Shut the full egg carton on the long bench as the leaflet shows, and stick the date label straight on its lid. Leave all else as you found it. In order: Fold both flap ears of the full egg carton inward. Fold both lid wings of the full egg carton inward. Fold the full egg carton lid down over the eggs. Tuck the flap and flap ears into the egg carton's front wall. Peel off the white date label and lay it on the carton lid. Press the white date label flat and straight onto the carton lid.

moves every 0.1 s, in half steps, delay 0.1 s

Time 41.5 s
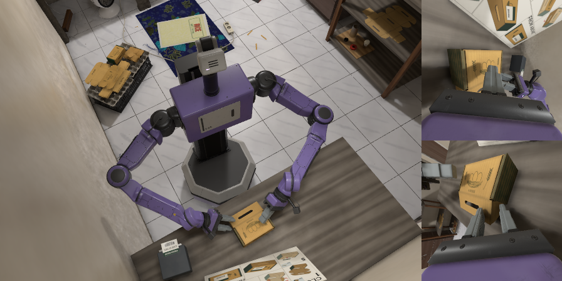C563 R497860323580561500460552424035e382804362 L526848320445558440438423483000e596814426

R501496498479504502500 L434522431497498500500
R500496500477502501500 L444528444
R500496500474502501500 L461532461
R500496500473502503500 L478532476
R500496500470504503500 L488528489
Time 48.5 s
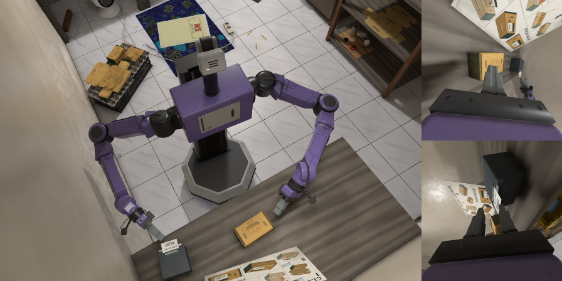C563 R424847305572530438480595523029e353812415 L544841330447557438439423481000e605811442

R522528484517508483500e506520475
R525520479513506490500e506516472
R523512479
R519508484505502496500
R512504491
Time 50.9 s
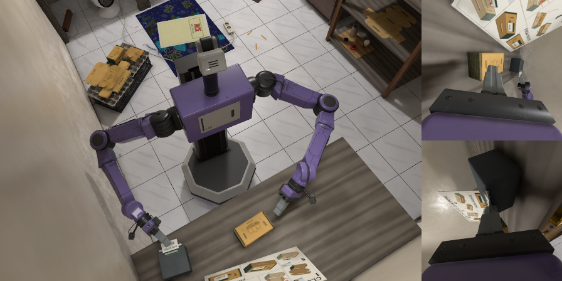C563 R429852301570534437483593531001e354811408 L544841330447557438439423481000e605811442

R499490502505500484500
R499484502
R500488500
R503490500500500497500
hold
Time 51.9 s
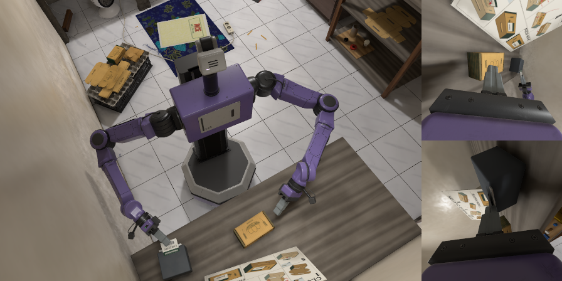C563 R429849301572529437490594533000e354814409 L544841330447557438439423481000e605811442

R532478504502498501500
R560476510503494502500
R593480516505492504500
R613486519506490505500
R612494520506492502500
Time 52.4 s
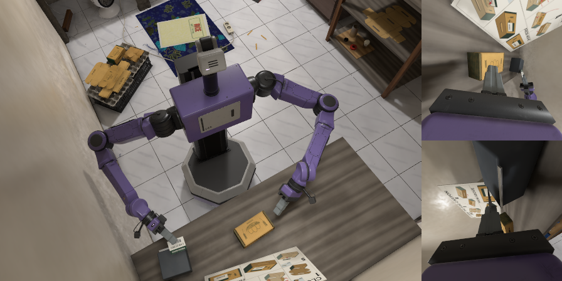C563 R442845303574532441487593534000e354807402 L544841330447557438439423481000e605811442

R599496518506492502500
R584496517504494501500
R580494517504492501500
R578496515504494501500 L500500500
R578496515504494501500
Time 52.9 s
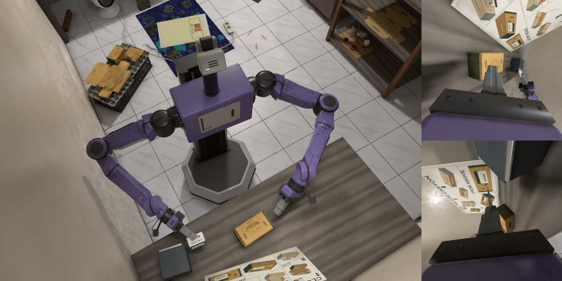C563 R461844306577535447484592537000e358802390 L544841330447557438439423481000e605811442

R578498515503496502500
R590500517505494504500
R606504519506492502500e544520431 Le498500499
R619508521506492502500
R622512523506492502500
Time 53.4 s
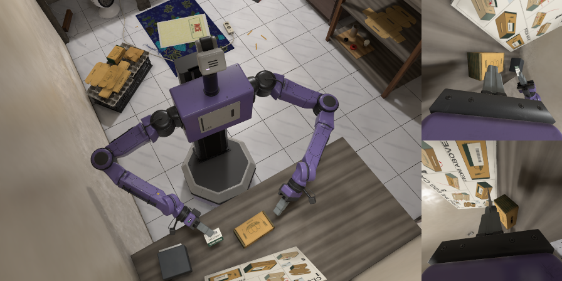C563 R481844310579538452480590539000e366804377 L544841330447557438439423481000e605811442

R622510523506492502500
R622510523508490503500
R619512524508490503500
R613512522505490504500
R593510519503492502500
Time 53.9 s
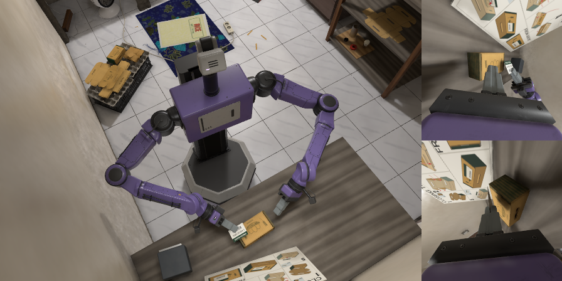C563 R506847315581542460476587542000e382810362 L544841330447558438439423481000e605811442

R569506514503494502500
R538502509
hold
hold
hold
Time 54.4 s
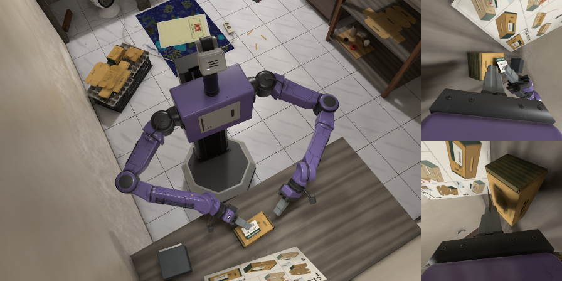C563 R515848317582543462474587543000e390812358 L544841330447557438439423481000e605811442

R500500500
hold
L494502495
R498502499 L484506485
R498504499498500499500 L467512471
L453516460
R500506497 L444518451
R497506498498498499500 L441518449
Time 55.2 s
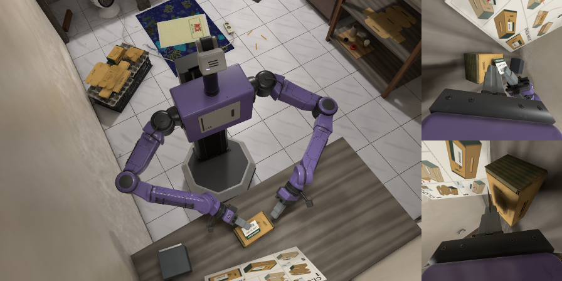C563 R515848317582543462474587542000e390812358 L539843325447558438439423481000e602812435

R498506499 L441520449
R498506499 L441520449
R498506499498500499500 L441520449
R498506499 L441520449
R498506499498500499500 L447522454
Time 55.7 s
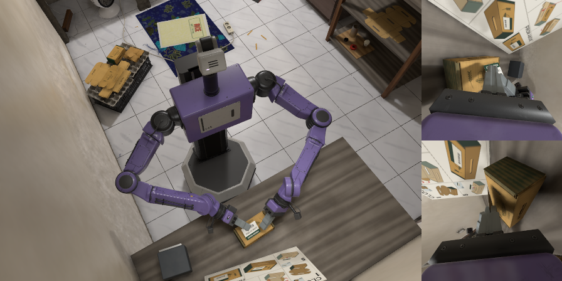C563 R515850317583542462474588541000e389813358 L526847314447558438439423481000e593814422

R498508499 L459524465
R500510500498498499510 L475524477
R500508500500500500506 L488520489
R502506501500500500509 L495516496
R500502500 L500512500
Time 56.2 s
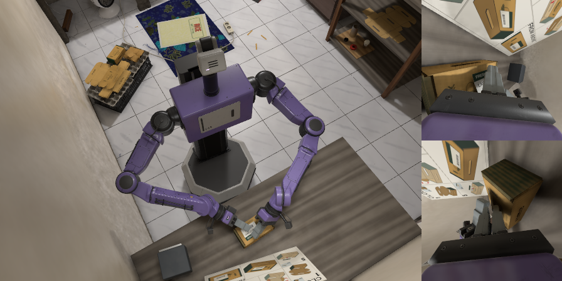C563 R515851316583541462475588540005e389814358 L519852308447558438439423481000e587816417

R499500502 L502510501
R496498505
R493498512 L500504500
R486500522 L500504500
R483500530497498500500
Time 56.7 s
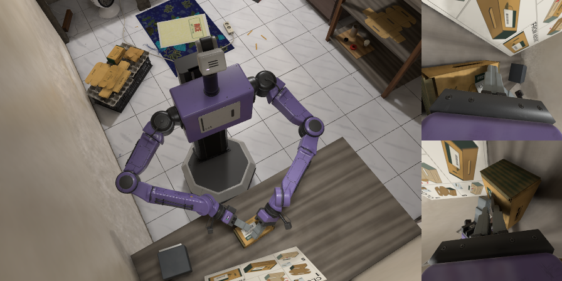C563 R514851317583541462475588541011e388815359 L519854308447557438439423481000e587816417

R482498531493496502500
R488496526485492506500
R498492516474488511500
R504492508469484515500
R508490503470484513500
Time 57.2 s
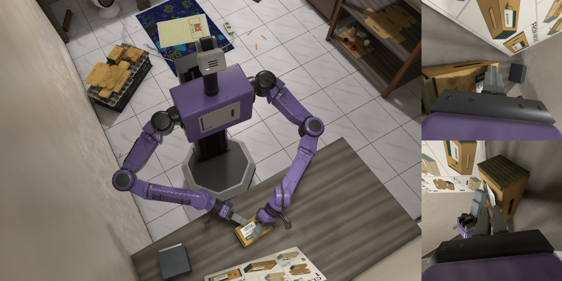C563 R512851323583541462470590530011e385814361 L519854308447557437439423481000e587816417

R510494493477488511500
R517496477
R521504468
R522512467
R516520472
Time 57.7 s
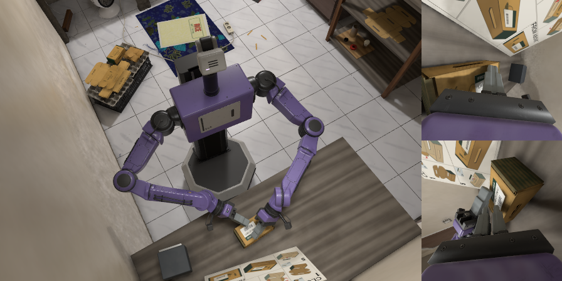C563 R515850320583541463463591517011e389812358 L519854308447557437439423481000e587816417

R510520483
R503516492
R501510498
R498504499500500500503 L498500499
R495494496500500500503 L494492498
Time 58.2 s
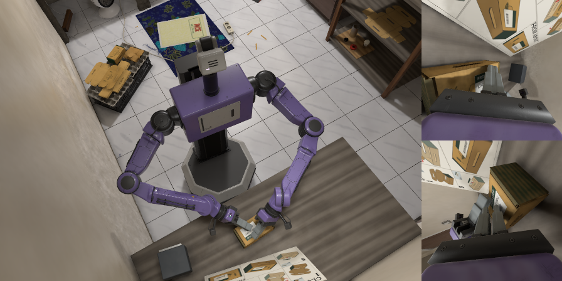C563 R516853317583540462463591517011e391814357 L519854308447557437439423481000e587816417

R485492494 L485490494e490502493
R470492490 L470490487
R466498492 L465500484
R473508493 L471508489
R485512496 L485512494
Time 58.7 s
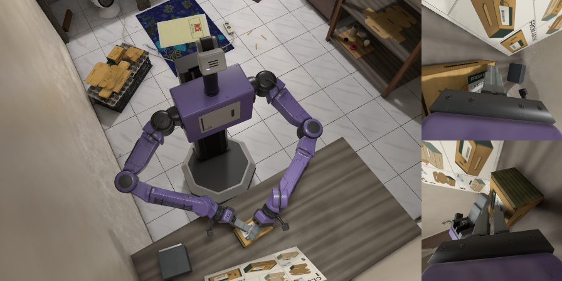C563 R512852315583540462463591517014e387811359 L515853306447558438439423481000e583817414

L497510498
R500502500 L502500501
R503496502 L505492504
R510492510 L512490514
R522492521 L521490528
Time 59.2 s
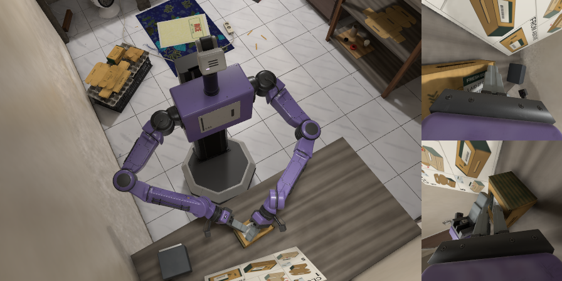C563 R511852315584540462463592517014e387811359 L514853306447557438439423481000e584817414

R527498525 L524498535
R522508521 L519508529
R512514511 L509514514
hold
R502502501 L500502500
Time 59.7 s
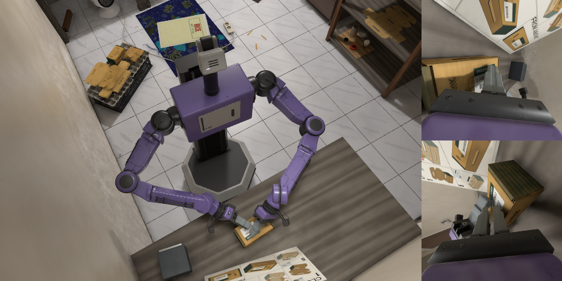C563 R515852319583540462463592516013e389814358 L518854311447557437439423481000e588817418

R504496501502500501500 L504492501
R514492505 L516490502
R530492510 L535490503
R533498512 L542498504
R527508510 L534508505
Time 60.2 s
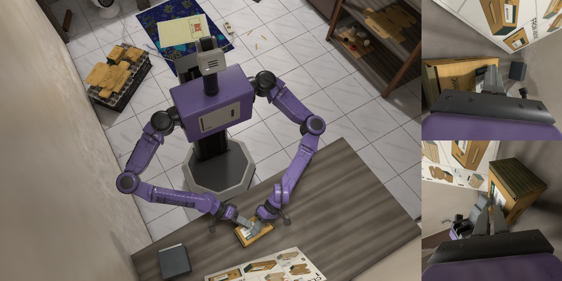C563 R518851320583541463463591517014e392814357 L521852311447557438439423481000e590816420

R514514505 L519514501
hold
hold
L500504500
hold
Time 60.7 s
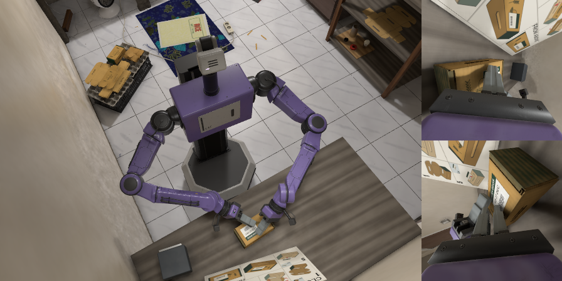C563 R520852321583540462463592516013e393816357 L524854312447557438439423481000e591817421

hold
R498498503 L503496502
R492488507 L508486506
R477470518 L520468520
R460452527500500500507 L534452535500500500510
R440442540 L547442554
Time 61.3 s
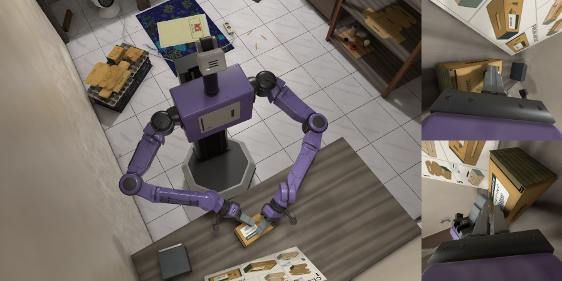C563 R518850322583541462463591517014e390813358 L526851313447558438439423481000e594815424

R427440548500500500526 L557438567500500500533
R419444552 L562442571
R422450552500500500513 L560448570500500500520
R435462544 L550462557
R452474532 L538472543
